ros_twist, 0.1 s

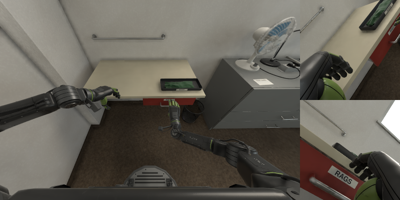R 572 -152 725, 84 0 -54, 54 -1 84, 75, tips 15 8 124, 22 99 124, 4 96 126, -12 85 121, -27 88 109. L 455 201 925, 19 -11 -98, -85 48 -22, 62, tips 15 -8 124, 21 -85 126, 4 -85 125, -13 -86 121, -28 -88 110. Base. Head 0 49. Camera 101 1 1345, 66 0 -75, 0 -100 0

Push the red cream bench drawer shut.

right_twist: {linear: {x: -0.097, y: -0.014, z: 0.070}, angular: {x: 0.00, y: 0.24, z: -0.02}}
right_gripper: {position: 0.064}
right_thumb: {thumb_x: 0.000, thumb_y: 0.000, thumb_z: 0.000}
right_index: {index_x: 0.004, index_y: -0.017, index_z: -0.002}
right_middle: {middle_x: 0.000, middle_y: -0.011, middle_z: 0.001}
right_ring: {ring_x: 0.000, ring_y: 0.000, ring_z: 0.000}
right_little: {little_x: 0.000, little_y: 0.000, little_z: 0.000}
left_twist: {linear: {x: -0.003, y: -0.002, z: 0.002}, angular: {x: 0.00, y: 0.00, z: 0.00}}
left_gripper: {position: 0.062}
left_thumb: {thumb_x: 0.000, thumb_y: 0.000, thumb_z: 0.000}
left_index: {index_x: 0.000, index_y: 0.000, index_z: 0.000}
left_middle: {middle_x: 0.000, middle_y: 0.000, middle_z: 0.000}
left_ring: {ring_x: 0.000, ring_y: 0.000, ring_z: 0.000}
left_little: {little_x: 0.000, little_y: 0.000, little_z: 0.000}
cmd_vel: {linear: {x: 0.000, y: 0.000}, angular: {z: 0.00}}
head: {pan: 0.00, tilt: 0.00}
